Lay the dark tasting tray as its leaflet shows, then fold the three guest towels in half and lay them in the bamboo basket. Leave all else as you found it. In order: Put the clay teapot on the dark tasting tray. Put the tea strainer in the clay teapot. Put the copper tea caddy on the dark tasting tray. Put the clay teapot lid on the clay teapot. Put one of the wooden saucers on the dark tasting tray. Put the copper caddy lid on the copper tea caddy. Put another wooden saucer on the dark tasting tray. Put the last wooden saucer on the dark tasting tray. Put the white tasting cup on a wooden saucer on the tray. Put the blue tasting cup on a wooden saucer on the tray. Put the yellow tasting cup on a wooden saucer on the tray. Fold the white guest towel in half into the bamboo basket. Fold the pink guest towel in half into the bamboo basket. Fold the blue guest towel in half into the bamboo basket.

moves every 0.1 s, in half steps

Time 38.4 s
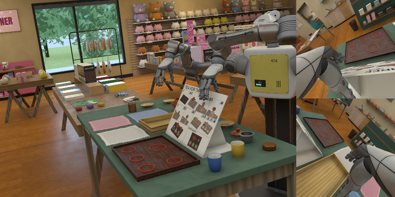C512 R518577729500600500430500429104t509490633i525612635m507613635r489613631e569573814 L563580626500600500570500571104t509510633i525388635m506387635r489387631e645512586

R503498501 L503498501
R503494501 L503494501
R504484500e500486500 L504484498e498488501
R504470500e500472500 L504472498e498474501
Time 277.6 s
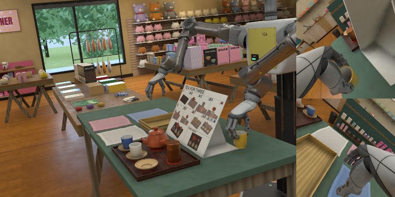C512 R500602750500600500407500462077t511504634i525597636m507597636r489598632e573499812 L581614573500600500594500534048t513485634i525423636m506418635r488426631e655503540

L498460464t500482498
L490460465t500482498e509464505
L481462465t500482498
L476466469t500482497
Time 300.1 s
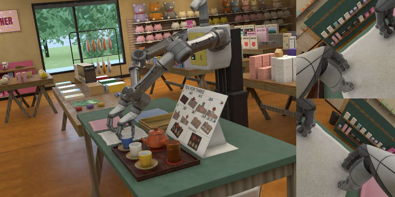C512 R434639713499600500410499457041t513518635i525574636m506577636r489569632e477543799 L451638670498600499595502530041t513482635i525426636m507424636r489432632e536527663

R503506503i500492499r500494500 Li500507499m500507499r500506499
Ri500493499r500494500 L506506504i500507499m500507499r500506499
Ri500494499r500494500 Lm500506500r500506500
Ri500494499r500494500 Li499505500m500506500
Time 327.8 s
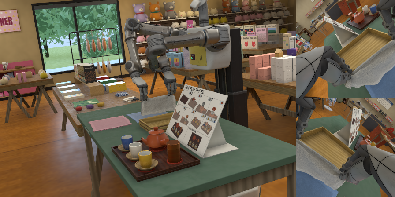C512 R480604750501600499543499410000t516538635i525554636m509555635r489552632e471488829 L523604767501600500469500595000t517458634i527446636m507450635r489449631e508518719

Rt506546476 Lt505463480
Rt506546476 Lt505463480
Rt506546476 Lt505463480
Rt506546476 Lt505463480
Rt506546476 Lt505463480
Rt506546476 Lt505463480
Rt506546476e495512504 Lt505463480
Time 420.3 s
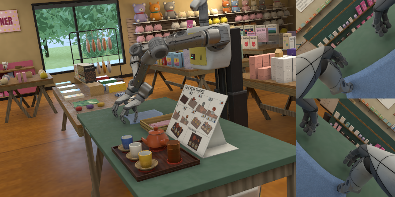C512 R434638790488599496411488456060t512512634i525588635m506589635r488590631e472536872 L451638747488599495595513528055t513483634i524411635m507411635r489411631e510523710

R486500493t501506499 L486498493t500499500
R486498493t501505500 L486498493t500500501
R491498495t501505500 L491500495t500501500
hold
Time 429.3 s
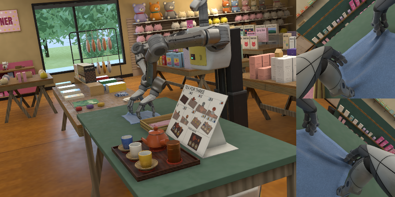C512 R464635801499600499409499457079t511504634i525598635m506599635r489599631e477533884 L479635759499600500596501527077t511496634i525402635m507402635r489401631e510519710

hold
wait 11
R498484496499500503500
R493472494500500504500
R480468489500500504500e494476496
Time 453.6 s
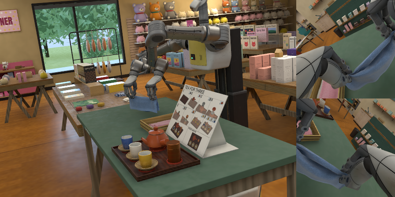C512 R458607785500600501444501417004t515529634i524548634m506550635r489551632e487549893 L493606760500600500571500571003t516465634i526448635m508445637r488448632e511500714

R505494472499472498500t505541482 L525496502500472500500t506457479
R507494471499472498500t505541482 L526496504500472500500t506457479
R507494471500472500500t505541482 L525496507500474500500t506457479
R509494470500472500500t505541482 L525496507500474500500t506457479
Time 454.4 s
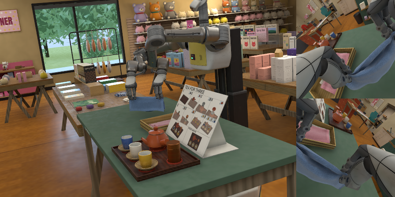C512 R462606772500600501482501402004t515529634i524548634m506550635r489551632e479544882 L503606762501600500537500593003t516465634i526448635m508445638r488448632e509506719

R525500463500472500500t505541482e479488461 L530502500500472500500t506457479
R525500463500472500500t505541482e479486461 L530502500500472500500t506457479
R527500460500472500500t505541482e480490459 L529502501500472500500t506457479
R527500462500472500500t505541482e481492456 L527502502500472500500t506457479
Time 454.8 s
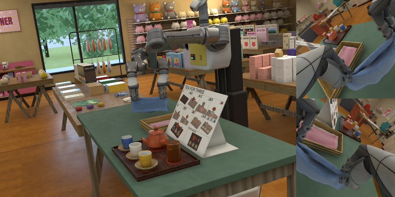C512 R466607764500600501503501400004t515529634i524548634m506550635r489551632e474542874 L509607762500600500517500599003t516465634i526448635m508445638r488448632e509510719

R527500462500472500500t505541482e483494455 L526502500500472500500t506457479
R529502461500472500500t505541482e484496452 L526502500500472500500t506457479
R531500461500472500500t505541482e484494452 L524502501500472500500t506457479
R534500462500472500500t505541482 L522502501502472499500t506457479
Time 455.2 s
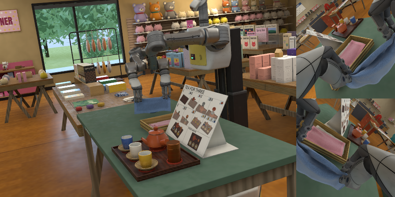C512 R472608755500600501524501403004t515529634i524548634m506550635r489551632e471541865 L514607762500600500496500600003t516465634i526448635m508445638r488448632e509514719

R534500462500472500500t505541482 L522502501502472499500t506457479
R532502462500472500500t505541482 L522502499500472500500t506457479
R528504464502478499500t505541482 L520504491500478500500t506457479
R524506466503486501500t505541482 L518508486502486499500t506457479
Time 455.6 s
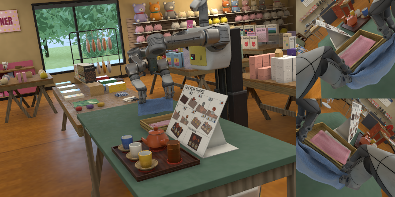C512 R478609748500600501542501409004t515530634i524548634m506550635r489551632e469541854 L518608762500600500477500597003t516465634i526448635m508445638r488448632e509518716

R521508467503492501500t505541482 L517510478504492500500t506457479
R517510469t505541482 L516512471t506457479
R517512469503500501500t505541482 L515512470503498501500t506457479
R515512470503500503500t505541482 L515512470503498501500t506457479
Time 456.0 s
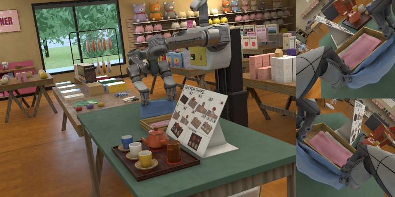C512 R481611742499600502545502411004t515530634i524548634m506550635r489551632e468543846 L521611758500600502474498596003t516465634i526448635m508445638r488448632e510519710

R513512470503500503500t505541482 L514512468505500502500t506457479
R515512470503500503500t505541482 L514512468t506457479
R517512469503500503500t505541482 L515512470503500501500t506457479
R515510470503498503500t505541482 L515512470504500500500t506457479
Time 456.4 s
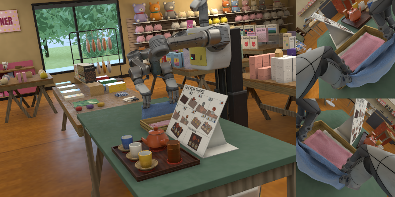C512 R484614735498600506544506411004t515529634i524548634m506550635r489551632e469545839 L523614751498600505474495596003t516465634i526448635m508445638r488448632e512520703

R515510470505498502500t505541482 L515510470505498502500t506457479
R517510469505500502500t505541482 L514508468505498502500t506457479
R516508467505500502500t505541482 L514508468505500502500t506457479
R514506468506500504500t505541482e504496455 L516508467505500502500t506457479
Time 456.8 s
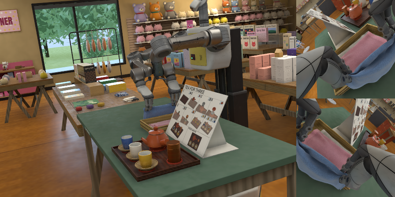C512 R487617728497599510545510411004t515529634i524548634m506550635r489551632e469546830 L526616744497599510474490596003t516465634i526448635m508445638r488448632e514521695

R515506470506500504500t505541482e506498454 L517508469505498502500t506457479
R517506469505500502500t505541482e507498456 L515508470505498502500t506457479
R515508470505500502500t505541482e509502455 L515506470505500502500t506457479
R515508470506500504500t505541482 L514506468506500504500t506457479
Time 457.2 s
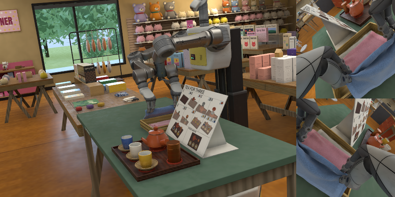C512 R489618721495599514544515412004t515529634i524548634m506550635r489551632e471546820 L529618737495599514474485595003t516465634i526448635m508445637r488448632e518520687

R515508470506498504500t505541482 L514508468508500503500t506457479
R515508470509498505500t505541482 L515510470510500502500t506457479
R515512470509500505500t505541482 L515512470510500502500t506457479
R515512470509500505500t505541482 L515512470511500504500t506457479
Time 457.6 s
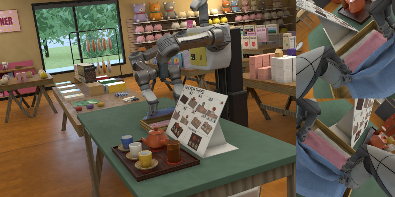C512 R492621714492598520544522413004t515529634i524548634m506550635r489551632e474546810 L532621730493598521475478594003t516465635i526448635m508445637r488448632e524520677

R515512470511500504500t505541482 L515512470511498504500t506457479
R515512470511500504500t505541482 L515514470511498504500t506457479
R514514472511500506500t505541482 L514514472511500504500t506457479
R514514472509500507500t505541482 L514514472509500505500t506456479
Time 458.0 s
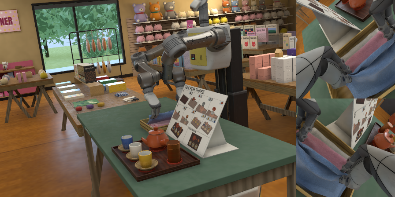C512 R494624709490596527543529415004t515529634i524548633m506550635r489551632e478546798 L534624724490596527475471592003t516466635i526448635m508445637r488448632e531521667

R515514474509500505500t505541482 L514516472509500505500t506456479
R513514475509500505500t505541482 L513516475508500503500t506456479e534496462
R509510481506498504500t505541482 L509510481507500501500t506456479e527492471
R508506488503498503500t505541482 L507506486505498502500t506456479
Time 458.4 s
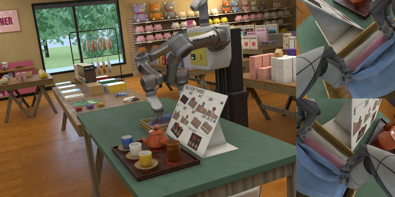C512 R497627702487593535542537417004t515529634i524548633m506550635r489551632e484547789 L537627718488593534476464590003t516466635i526448635m508445637r488448632e538520660

R505502496t505542482 Lt506456479
R500498500501500502500t505542482 L503500501t506456479
Rt505542482 L502500504500500500500t506456479
Rt505542482 Lt506456479
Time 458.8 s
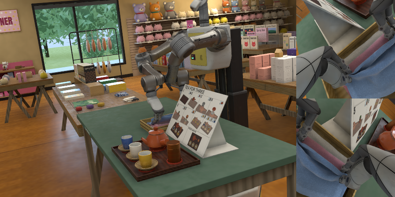C512 R497628701486592535542538418003t515529634i524548633m506550635r489551632e485547787 L537628717487593535476463590003t516465635i526448635m508445637r488448632e540521659

R503498503t505542482 L501498502t506456479
Rt505542482 Lt506456479
Rt505542482 Lt506456478
Rt505542482 L500498504t506456478
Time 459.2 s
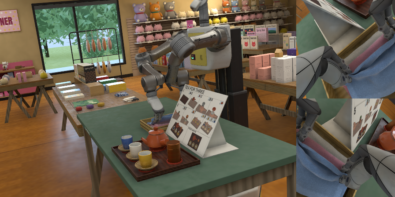C512 R497628701486592535542538418003t515529634i524548633m506550635r489551632e485547787 L537628717487593535476463590003t516465635i526448635m508445637r488448632e540521659

Rt505542482 Lt506456478
Rt505542482 Lt506456479
Rt505542482 L502498504t506456479
Rt505542482 Lt506456479
Rt505542482 Lt506456478
Rt505542482 Lt506456478
Rt504537485i496487493m500493496r500503500 L501498502t505461482i494518491m498512493r500497500
Rt501519494i501509502m501510500r500512501 Lt501482493i499498499m499494498r500487501
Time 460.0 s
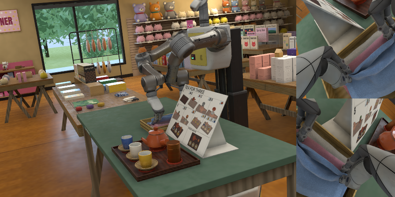C512 R497628701486592535542538418004t515529634i524548634m506550635r489553631e485547787 L537628717487593535476463590003t516465635i526448635m508444637r488447632e539521659

Rt499496499i502528503m501524501r500533502 Lt498508499i501477502m499475501r500471501
Rt498486500i502537502m500528501r500531500 Lt497519499i500470500m499476499r501470500
Rt496479501i500529499m499522499 Lt496525500i498475499m499481498
Rt498486500i499515498m499516499 Lt497516500i498484498m500489497r500491499
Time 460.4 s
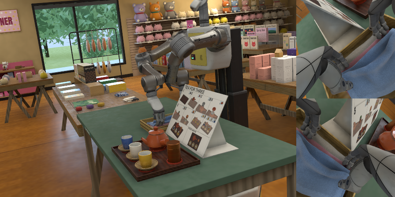C512 R497628701486592535542538418050t513517634i526585636m506580635r489585632e485547787 L537628717487593535476462589049t513483634i525418636m506419636r489416632e539521659

Rt499496500i499503499m500508500r500502499 Lt499505500i499494499m500494499
Rt500501500 Lt500499500i500498500
hold
Ri500499500m500499500
hold
L502496504
R501496502
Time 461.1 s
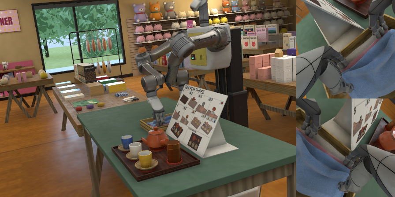C512 R497628701486592535542538418053t513516634i525586635m507586635r489586631e485547787 L537628717487593535476462589054t513484634i524414635m507414635r488414632e539520659

L501496502
R501496502 L501496502
R502494504
R502494504 L502494504
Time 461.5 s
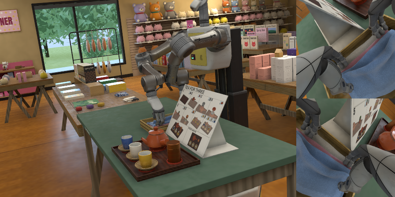C512 R497628701486592535542538418053t513516634i525586635m507585635r489586631e485547787 L537627717487593535476462589054t513484634i524414635m507414635r488414632e540520659

R502494504
L501494502
R501496502
R501496502
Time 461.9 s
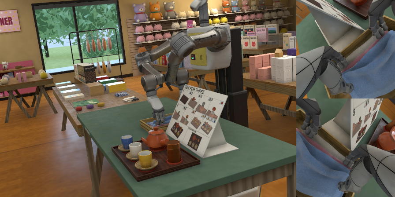C512 R497627701486592535542538418053t513516634i525586635m507585635r489586631e485546787 L537626717487593535476462589054t513484634i524414635m507414635r488414632e540519658

R501494502 L502496504
hold
hold
R502498504
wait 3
R502498504
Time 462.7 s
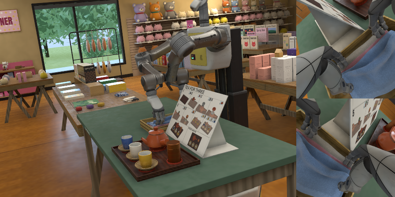C512 R497626701486592535542538418053t513516634i525586635m507585635r489586631e485546787 L537626717487593535476462589054t513484634i524414635m507414635r488414632e540519659

R501498506
R501498506
hold
hold
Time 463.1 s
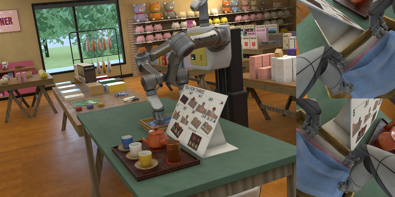C512 R497626702486592535542538418053t513516634i525586635m507585635r489586631e484546788 L537626717487593535476462589054t513484634i524414635m507414635r488414632e540519659

R503488501497500499500 L503488501497500499500
R503476501495500498500 L504476500495502498500
R501464502492500497500 L503466501492502497500
R498458505489502496500e482482519 L502460506489500496500
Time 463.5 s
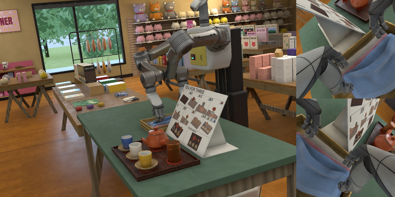C512 R497622701487594532543535417053t513516634i525586635m507585635r489586631e482545790 L537622717488594532476466591054t513484634i524414635m507414635r488414632e539516659

R493458514484500494500 L499458513484500494500
R488458523481500491500 L499460522480500493500
R484462529478500490500 L496462530477500492500
R487464530479500492500 L496464530479500492500
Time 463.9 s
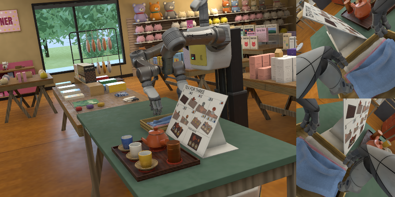C512 R495613705493598517544518412053t513516634i525586635m507585635r489586631e476543801 L537612721494598517475481595054t513484634i524414635m507414635r488414632e530512669

R490470522484500494500 L497472523483500492500
R493480514489500496500 L499482513488500497500
R499490507 L502490506493500499500
R502496504499500498500
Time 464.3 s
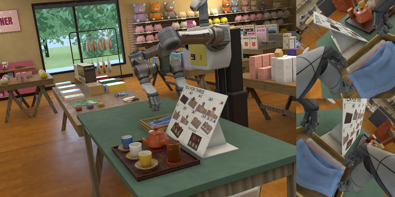C512 R494609707496599510545511411053t513516634i525586635m507585635r489586631e473543809 L536609723496599510474490596054t513484634i524414635m507414635r488414632e525510676

hold
hold
hold
L502498504
R503498501
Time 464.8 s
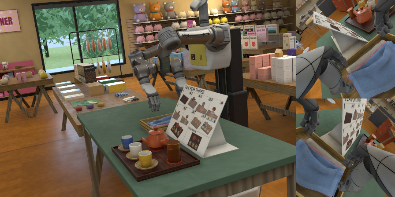C512 R493609707496599511545511411053t513516634i525586635m507585635r489586631e473543809 L536609723496599510474489596054t513484634i524414635m507414635r488414632e525510676

L502500504
hold
hold
hold
R503504501497500499500t500503500i500497500m500496500r500497500 L504504500499498498500t501496500i500503500m500503500r500504500
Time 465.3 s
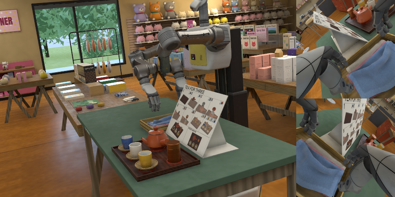C512 R493609707496599511545511411053t513516634i525586635m507585635r489586631e473543809 L536609723496599510474489596054t513484634i524414635m507414635r488414632e524511677

R506512498495502498500t501505500i500495500m500495500r500495500 L508512499497498499500t501495500i500505500m500505500r500505500
R507518495493502499500m500495500r500495500 L509518496495498498500r500505500e493514509
R507520495493502499500t501504500i500495500m500495500r500495500 L510522493493498499500t501496500i500505500m500505500r500505500
R507522497492502497500t501503500i500496500r500496500 L511524495493498499500i500504500m500504500
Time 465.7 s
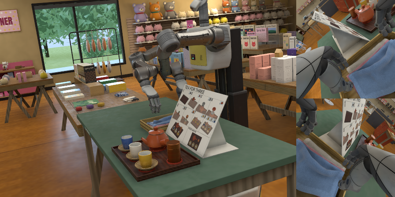C512 R494613706497600506544507410043t514521634i525580635m507580635r489581631e474547810 L538613722498600507472493596044t514479634i524419635m507419635r488420632e523514678

R507524497492502497500t500503500 L511526495493498499500t500497500i500504500
R507524497493502499500t500503500m500499500 L511526495495498498500t500497500i500502500m500501500
R506524498t501513498i499493499m500496499 L509526496495500498500t501486498i500508499m500504499
R506524498495500498500t500501500i500499500m500499500 L507526497495500498500t500499500i501500500m500501500
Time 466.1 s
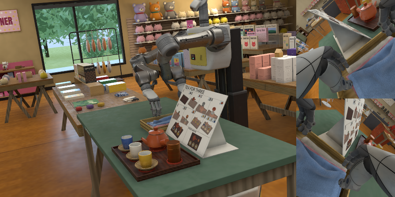C512 R495618705499600502542502409037t514524634i525577635m507577635r489578631e475553811 L540618720499600503471497596037t514476634i524423635m506422635r488422632e522520680

R505524496495500498500m500501500 L507526497495498498500t500494499i500504499m500503499
R502526499t499494501 L506526498t499506502i500496501m500498501
R501524502 L504526500t499504501
R503516501i500501500 L503520503m500498501
